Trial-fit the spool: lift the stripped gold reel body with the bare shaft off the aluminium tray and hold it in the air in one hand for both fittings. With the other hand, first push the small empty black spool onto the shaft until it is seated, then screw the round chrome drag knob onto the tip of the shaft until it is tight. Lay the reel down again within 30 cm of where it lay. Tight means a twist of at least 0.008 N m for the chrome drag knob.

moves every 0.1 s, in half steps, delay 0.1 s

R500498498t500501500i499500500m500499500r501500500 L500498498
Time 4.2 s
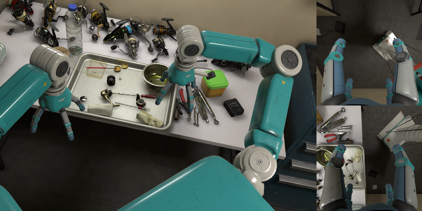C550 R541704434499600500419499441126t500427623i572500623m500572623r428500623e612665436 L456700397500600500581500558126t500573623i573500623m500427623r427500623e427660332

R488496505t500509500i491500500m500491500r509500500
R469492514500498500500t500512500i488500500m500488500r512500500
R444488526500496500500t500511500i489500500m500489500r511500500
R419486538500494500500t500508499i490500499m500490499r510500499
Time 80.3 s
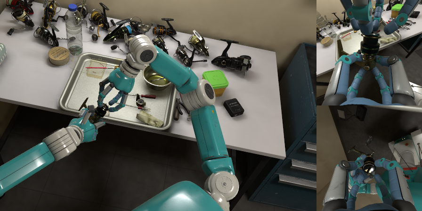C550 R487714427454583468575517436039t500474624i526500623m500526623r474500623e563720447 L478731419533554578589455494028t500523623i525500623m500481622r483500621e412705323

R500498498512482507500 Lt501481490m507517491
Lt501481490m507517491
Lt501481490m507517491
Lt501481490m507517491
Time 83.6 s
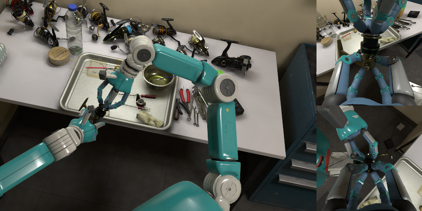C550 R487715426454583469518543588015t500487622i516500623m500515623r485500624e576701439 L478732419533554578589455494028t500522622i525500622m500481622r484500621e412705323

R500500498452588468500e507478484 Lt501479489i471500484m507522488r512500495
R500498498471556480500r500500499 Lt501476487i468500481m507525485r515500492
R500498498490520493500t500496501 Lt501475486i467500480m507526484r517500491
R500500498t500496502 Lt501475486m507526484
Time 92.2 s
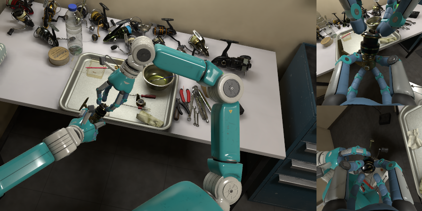C550 R487715426454583469580554525035t500476623i523500623m500523623r475500623e579696436 L478731419533554578589455494028t500523622i525500623m500481621r483500621e412705323

R500496498548414530500 Lt501481491i472500485m508517491
R500496496542422527500 Lt501481491m508517491
R500500500534436525500 Lt501481491m508517491
R500500500521462514500 Lt501481491m508517491
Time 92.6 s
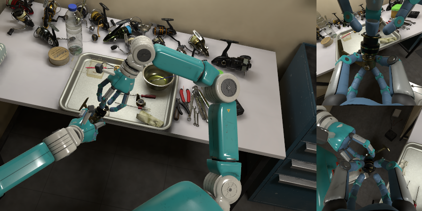C550 R487715426455583468534549580034t500476623i523500623m500523623r476500623e577700439 L478731419533554578589455494028t500523623i525500623m500481621r483500621e412705323

Lt501481490m508517491
Lt501481490m508517491
R500496498500500500500 Lt501481490m508517491
Lt501481491m508517491
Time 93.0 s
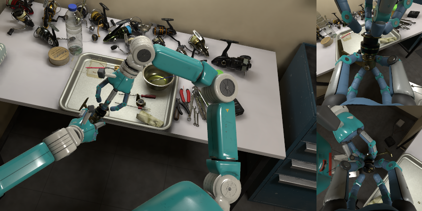C550 R487715427455583469517543589034t500476623i523500623m500523623r476500623e576701440 L478731419533554578589455494028t500523623i525500623m500481621r483500621e412705323

Lt501481490m508517491
Rt500504500i496500500m500495500r504500500 Lt501481490m508517491
R500496496t500505500i495500500r505500500 Lt501481490m508517491
R500496494i495500500m500494500r505500500 Lt501481490m508517491
R500496494t500505500i495500500m500495500r505500500 Lt501481490m508517491
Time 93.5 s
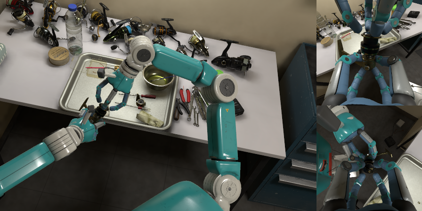C550 R487715426455583469517543589028t500479623i521500623m500521624r479500623e576701440 L478731419533554578589455494028t500523623i525500623m500481621r483500621e412705323

Rt500503499i495500498m500495498r505500498 Lt501481490m508517491
Rt500505498i492500497m500491496r508500497 Lt501481490m508517491
R500498498500502500500i493500497r507500497 Lt501481490m508517491
R500498498494510498500t500504498i493500497m500492497r506500497 Lt501481490m508517491
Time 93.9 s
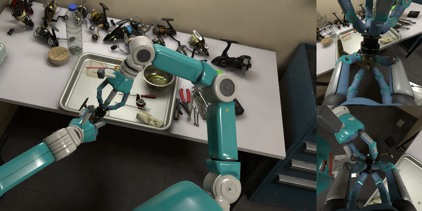C550 R486715426455583469517542589018t500484622i516500622m500516622r484500622e576701439 L478731419533554578589455494028t500523623i525500623m500481622r483500621e412705323

R502498498488520493500e504492494 Lt501481491i473500486m508517491
R502498498483532489500 Lt501481491m508517491
R500496496479540486500t500501500 Lt501481490i472500485m508517491
R500496498477542486500 Lt501480490i470500484m507519490r510500495
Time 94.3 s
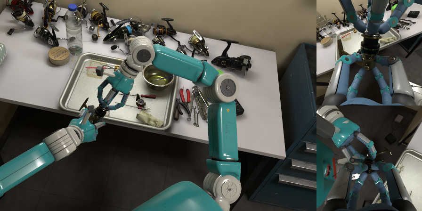C550 R486715426454583469532548582015t500487621i515500622m500515622r484500622e577699438 L478732419533554578589455494028t500523623i525500623m500481622r483500621e412705323

R500498498479536486500 Lt501481490i472500485m508517491r508500496
R502498498488522493500 Lt501481490i474500486m508517491
R500498498496508498500 Lt501480490i473500486m507519490r510500496
Lt501478488i469500482m507522487r513500493
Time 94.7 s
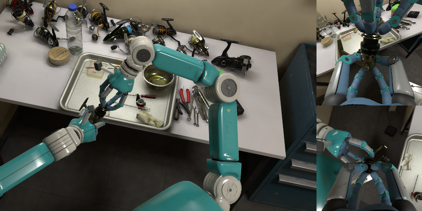C550 R486715426454583469555554563013t500486621i515500622m500513622r484500622e578698438 L478731419533554578589454494028t500522622i525500622m500481622r483500621e412705323

Lt501481491i474500487m508517491r508500496
Lt501479489i472500485m507520489r511500494
Lt501477488i469500483m507523487r514500493
R500498496498502500500 Lt501475486i466500480m507526484r517500491
R500498496490516493500 Lt501475486i467500480m507526484
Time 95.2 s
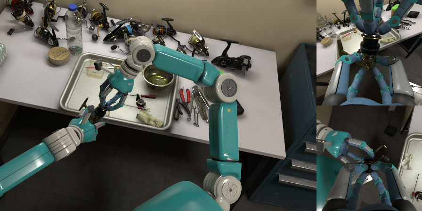C550 R486715426454583468556555563013t500487621i515500622m500513622r484500622e577698438 L478731419533554578589454494028t500522622i525500622m500481622r484500621e412706323

R502498498485530489500 Lt501476486m507526484
R500496498481536487500e505488490 Lt501476486m507526484
R500496498481536489500 Lt501476486m507526484
R500496496488524493500m500496498 Lt501476486m507526484
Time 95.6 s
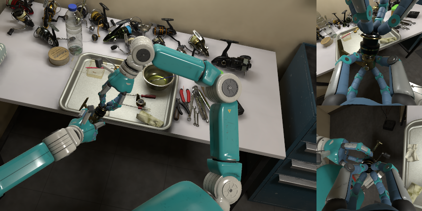C550 R486715426454583468572555542011t500487621i515500622m500512621r483500622e578697437 L478731419533554578589454494027t500522622i525500622m500481621r484500621e412705323

Lt501476486m507526484
Lt501476486m507526484
Lt501476486m507526484
Lt501476486m507526484
Lt501476486m507526484
Rr507500497 Lt501476486m507526484
Rt500498500i498500498m500501499r504500498 Lt501476486m507526484
R502496498t500493501i504500500m500507501r498500500 Lt501476486m507526484
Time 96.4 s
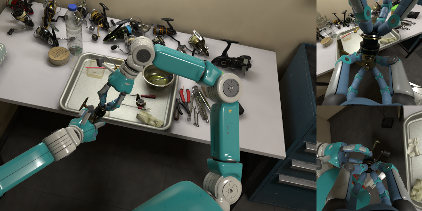C550 R486715426454583469576555535011t500487621i515500622m500511621r483500622e578696436 L478731419533554578589454494027t500522622i525500622m500481621r484500621e412705323

R502494498t500490502i509500501m500512502r493500501 Lt501476486m507526484r516499492
R502492500t500490502i509500501 Lt501476486m507526484
R506486502i506500501 Lt501481491i474499487m508518490r507499497
R512480503t500498501i503500501 Lt501482492i475499488m508517491
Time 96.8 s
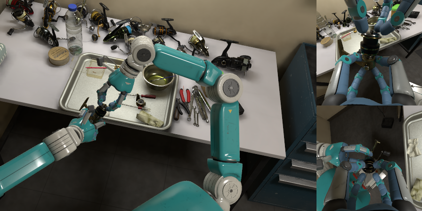C550 R487714426454583469576555535031t500477623i522500622m500521623r478500623e578696436 L478731419533554578589455494027t500522622i525500622m500481621r484500621e412705323

R516472507 Lt501482491i475499488m508517491r507499497
R519468511m500501500 L502496500500500498500t501482491i471499485m508517491r507499497
R526468522498500502500 L507494513499496486500t501481491i471499484m508517491r507499497
R535472537498498504500 L512492525496494470500t501481491m508517491
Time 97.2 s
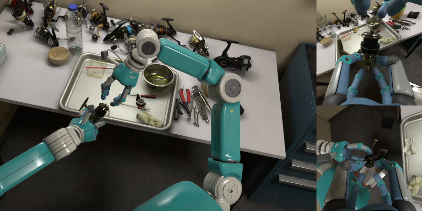C550 R490708428454583469576555535034t500476623i524500623m500523623r477500623e579695435 L478731419534553578588453494028t500523623i525500623m500481622r483500621e412705323

R540484551495496510500 L515492535494492453500t501481491i472499485m508517491r508499497
R542494559495492518500e539524519 L515492539492490441500t501481491m508517491r508499497
R545500566492492521500 L515490539489490437500t501480490i470499484m507519490r509499496
R545502564492492523500 L515490535487492439500t501478488i468499480m507522487r513499493
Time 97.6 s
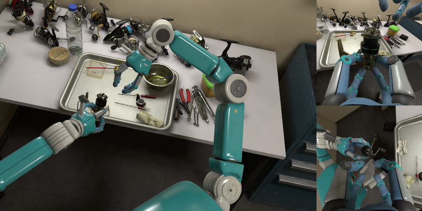C550 R499706441447577463568564536034t500476623i524500623m500524623r477500623e585699438 L481730428547542578564423503028t500523623i525500623m500481622r483500621e412711329

R545504564492490527500e536554531 L512492533485494439500t501476486i466500478m507524485r516499491
R545504566492490529500e527564534 L512492531483498437500t501475486i466500479m507526484r517499491
R543506567490490527500e520562528 L512494531481500438500t501475486i467500480m507525484
R543504565492492527500e512556525 L512492529478502440500t501475486m507525484
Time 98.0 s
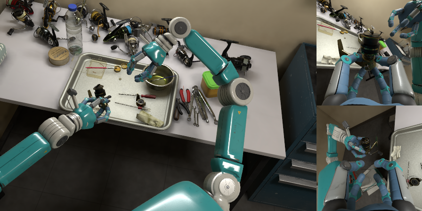C550 R508707456436562454551579535034t500476623i524500623m500524623r477500623e593710445 L484728435561526575521404516027t500522622i525500622m500482621r484500620e410721335

R543504563492492525500e504554520 L514492527478506440500t501476486m507525484
R537508563494494524500e493546519 L512494529476508442500t501476486m507525484
R520516556495496518500e481542517 L510494529474510442500t501476486m507525485r516499492
R503526544497496512500e471534514 L514494529472512444500t501476486m507525484
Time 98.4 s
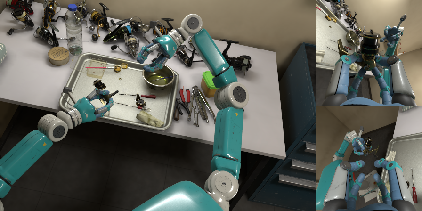C550 R516709470428546448533589532034t500476623i524500623m500524623r477500623e594721450 L487727442572508569478408533027t500522622i525500622m500482621r484500620e411738344

R486528525500498506500 L514492529472516446500t501476486m507525484
R477524506500500502500 L514494529470518446500t501476486m507525485
R478514498 L514492529470520448500t501476486m507525485
R484510497 L514492531470524450500t501476486m507525485
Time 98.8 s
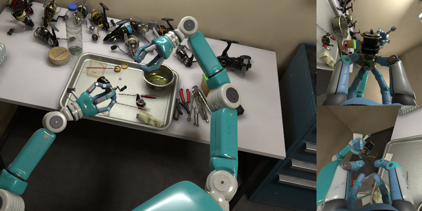C550 R512715475427542446529590531034t500476623i524500623m500524623r477500623e589726452 L490725449580490559450435556027t500522622i525500622m500482621r484500621e419755353

L515494535468526451500t501476486m507525484
L517492535467528453500t501476486m507525484
L519490540467530455500t501476486m507525485r515499492
L519490542469530462500t501476486m507525485
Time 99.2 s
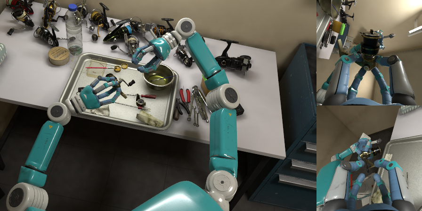C550 R511716475427542446529590531034t500476623i524500623m500524623r477500623e588727452 L493724457584472546446472580027t500522622i525500622m500482621r484500621e433763363

L517492535476524472500t501476486m507525485
L512494525485516483500t501475486m508525485
R500496498 L505494512493508489500t501481491i474500487m508518491r507499497
L502496504t501482491i475500488m508517492
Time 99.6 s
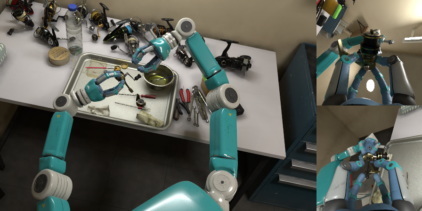C550 R511716475427542446529590531034t500476623i524500623m500524623r477500623e589727452 L496723463585462537458495591027t500522622i525500622m500482621r484500621e451755371

Lt501482491m508517491r506499497
L500496498500498502500t501482491i473500486m508517491r507499497
Lt501482491i472500485m508517491
Lt501482491m508517491
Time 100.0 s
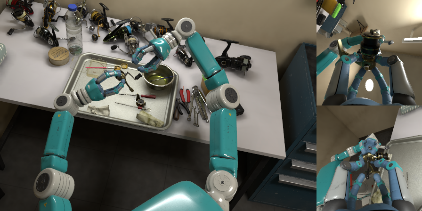C550 R511716475427542446529590531034t500476623i524500623m500524623r477500623e588727452 L496722464584461538457495590028t500522623i525500623m500481622r484500621e452754372

R498498496 Lt501482491m508517491
R485500487500504498500 Lt501482491i473500486m508517491
R472504476498508494500e510514501 Lt501482491m508517491
R466510471e502520504 Lt501482491m508517491
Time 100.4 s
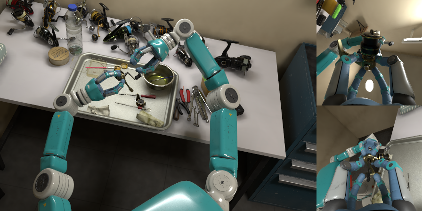C550 R508716473426543448531590531034t500476623i524500623m500524623r477500623e589727452 L495723464584462538457495590028t500523623i525500623m500481622r484500621e452754372

R466514473500504498500e498516506 Lt501482491m508517491
R471514480500502500500e502512502 Lt501482491m508517491
R481506485 Lt501482491m508517491
Lt501482491m508517491
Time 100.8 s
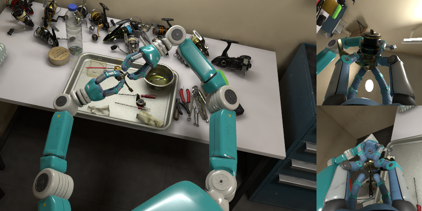C550 R502719468426544449533590530034t500476623i524500623m500524623r477500623e589731453 L495723464584462538457495590028t500523623i525500623m500481622r484500621e452754372

Lt501479489i470500483m507520488r511499495
Lt501477487i467500480m507523486r514499493
Lt501475486i466500479m507526484r517499491
R500498498 Lt501475486i467500480m507525484
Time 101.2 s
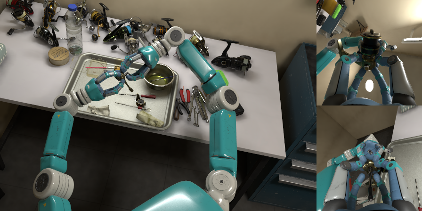C550 R501720468426544449533590529034t500476623i524500623m500524623r477500623e589731453 L495723464584462538457495590027t500522622i525500622m500482621r484500621e452754372

R500498498 Lt501476486m507525484
Lt501476486m507525484r516500492
Lt501476486m507525484
Rt500506500i495500500m500495500r505500500 Lt501476486m507525484
R500496500 Lt501476486m507525484
R498498500t500506500i495500500m500495500r505500500 Lt501476486m507525484r515500492
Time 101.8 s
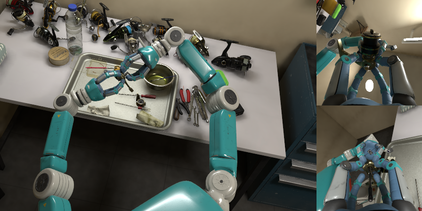C550 R501720468426544449533590529033t500477624i523500623m500523623r477500623e589731453 L495723464584462538457495590027t500522622i525500622m500482621r484500621e452754372

Rt500506500i494500500m500495500r505500500 Lt501476486m507525484
Rt500506500i494500500m500495500r505500500 Lt501476486m507525484
R502496498t500506500i494500500m500495500r505500500 Lt501476486m507525485
Rt500506500i494500500m500495500r506500500 Lt501476486m507525485
